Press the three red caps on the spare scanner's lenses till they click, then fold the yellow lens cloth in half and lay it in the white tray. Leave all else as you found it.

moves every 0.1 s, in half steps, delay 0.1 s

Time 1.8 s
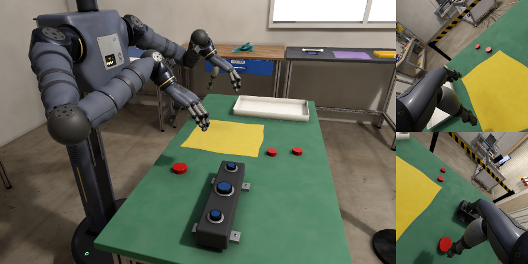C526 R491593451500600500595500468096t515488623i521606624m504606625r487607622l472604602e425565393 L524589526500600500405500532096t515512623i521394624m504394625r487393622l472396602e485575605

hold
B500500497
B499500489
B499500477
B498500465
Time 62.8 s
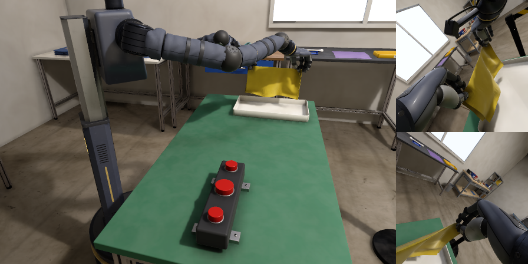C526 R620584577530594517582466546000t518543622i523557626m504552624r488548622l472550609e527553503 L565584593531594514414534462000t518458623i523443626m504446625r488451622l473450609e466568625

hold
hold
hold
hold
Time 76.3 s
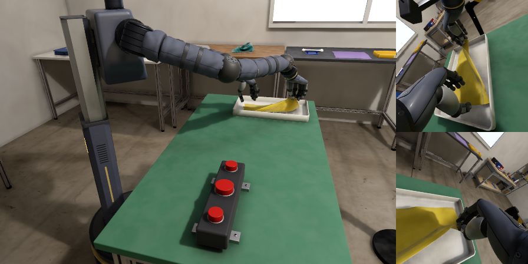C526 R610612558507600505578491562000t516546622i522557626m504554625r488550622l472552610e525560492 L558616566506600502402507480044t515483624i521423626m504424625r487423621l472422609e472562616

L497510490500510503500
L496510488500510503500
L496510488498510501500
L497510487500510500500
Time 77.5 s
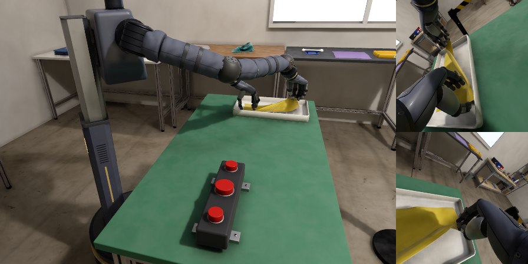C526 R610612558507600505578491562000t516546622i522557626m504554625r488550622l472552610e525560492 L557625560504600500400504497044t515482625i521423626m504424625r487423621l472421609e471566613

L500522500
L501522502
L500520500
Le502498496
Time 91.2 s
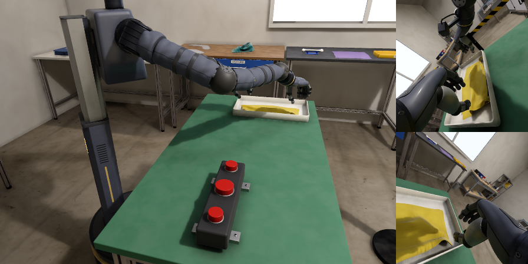C526 R609609546525595518577469556033t515523624i521571626m504571625r487572622l472574609e519564471 L552609563535593514406535502034t515478624i521429625m504429625r487429622l472427610e466570624

hold
hold
R501512507502498499500 L511508517
R500526513503494498500 L524518534
R501542517504490495500e500512513 L538530556e497498515
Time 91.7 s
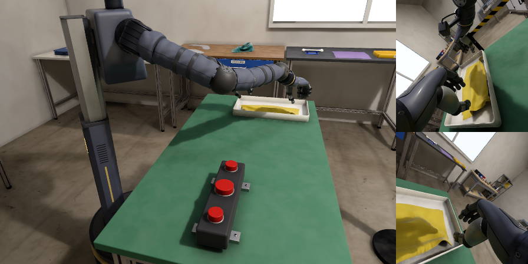C526 R610609547526595519576468556033t515523624i521571626m504571625r487572622l472574609e519564472 L553609564535593514406535502034t515478624i521429625m504429625r487429622l472427610e465570624

R502552519505490494500e501514517 L547536564e498496514
R501552514 L545540561
R499548506502498499500 L535544551
R497540502 L519548531
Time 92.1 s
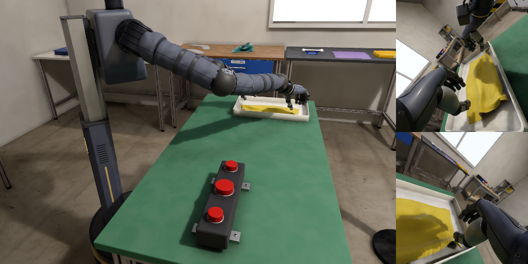C526 R610618550527593523572464560033t515523624i521571626m504571625r487572622l472574609e519567475 L561615575535593514406535502034t515478624i521429625m504429625r487429622l472427610e465570627

R499534498 L507550512
R502526499 L500540500
R504520499 L500530500500498500500
R507510499 L505514506
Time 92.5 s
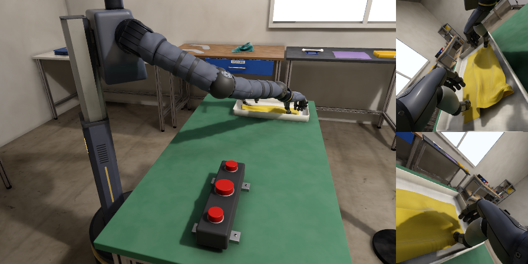C526 R610627550527593523572464560033t515523624i521571626m504571625r487572622l472574609e518570478 L565627581535593514406535502034t515478624i521429625m504429625r487429622l472427610e463574625

R506506498 L507506515
R509506498t500498501 L513506523
R510506500 L514506525t500502500
R510506500t499497501 L513506523t500503500e502490506
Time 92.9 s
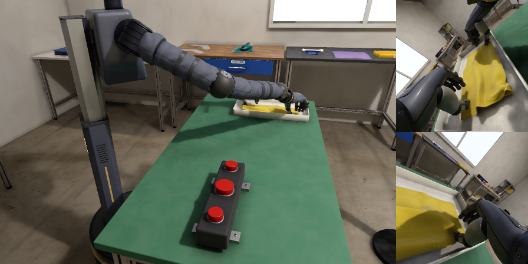C526 R611627550528593523572464560032t516524624i521571626m504571625r487572622l472574609e519571480 L566628583535593514406535501032t515476624i521429625m504429625r487429622l472427610e463574624

R509504498 L512502521t500504500
R506494498t498496501 L508488514t500505501
R504480499t498496500 L504472505
R502464499t498496500 L499454498
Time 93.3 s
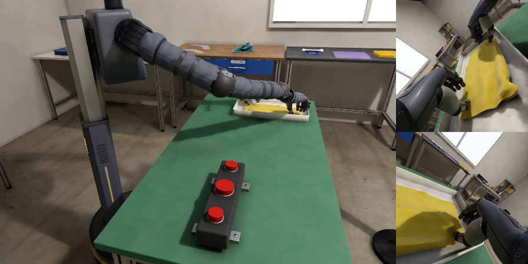C526 R613627550527593523572464560033t516523625i521571626m504571625r487572622l472574609e519570481 L568627587534593514406535501034t515478624i521429625m504429625r487429622l472427610e464572626

R499454498t500500499 L494446495t500504500i500495500m500495500r500495500l500494500
R498452497 L485442484t500506500i500492500m500492500r500492500l500491500
R499452493t501498500i500504500m500504500r500504500l500504500 L477444470e505478514
R501446484t501493500i500508500m500508500r500508500l500506500 L467444457e506478511
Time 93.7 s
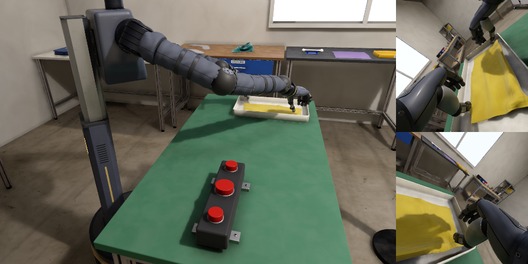C526 R613619550527593523572464560035t514521624i521571626m504571625r487572622l472574609e520567478 L567617585535593514406535501043t515482625i521425625m504425625r487425622l472422610e464569629

R500438477 L460444448r500498500
R498432474l500504500 L456444443
R499430473l500503500 L456444443
R499436473 L458446446
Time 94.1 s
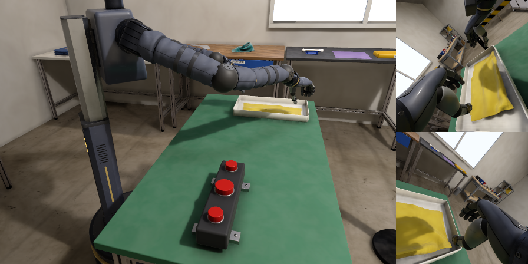C526 R613608546527593523572464560048t515515624i521578626m504578625r487579622l472580609e520562471 L560606577535593514406535501050t515486625i521421625m504421625r487420622l472418610e466565630

R500444477 L462450451e515480486
R499458483 L469460460
R500472487 L479472473
R499484496e502486493 L489488486
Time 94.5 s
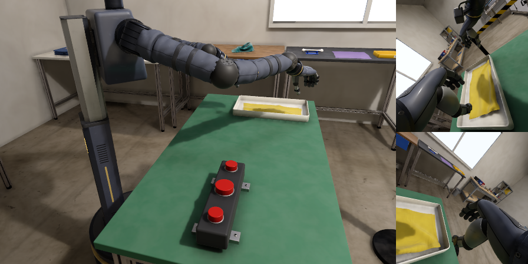C526 R613594540528593523572464560050t515514624i521579626m504579625r487580622l472582609e520557466 L551594565535593514406535501050t515486625i521421625m504421625r487420622l472418610e468562627

R500494500
L500500500
hold
hold
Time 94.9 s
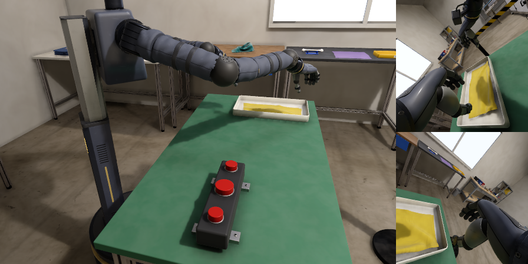C526 R613592540527593523572464560050t515514624i521579626m504579625r487580622l472582609e520555465 L550592563535593514406535501050t515486625i521421625m504421625r487420622l472418610e469562627

hold
hold
hold
hold
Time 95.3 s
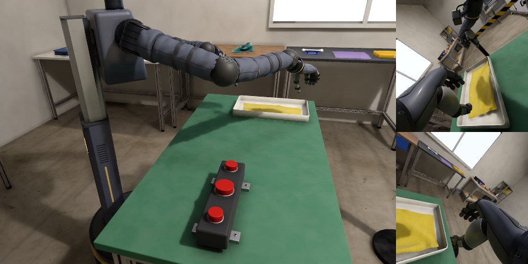C526 R613592539527593523572464560050t515514624i521579626m504579625r487580622l472582609e520555465 L550592563535593514406535501050t515486625i521421625m504421625r487420622l472418610e469562627

hold
hold
hold
hold
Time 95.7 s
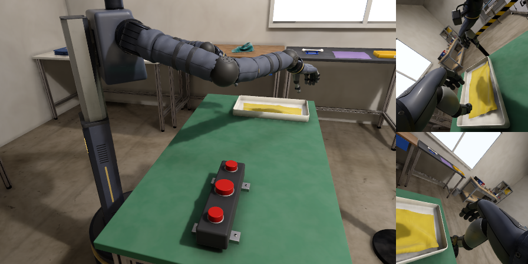C526 R613592540527593523572464560050t515514624i521579626m504579625r487580622l472582609e520555465 L550592563535593514406535501050t515486625i521421625m504421625r487420622l472418610e469562627

done
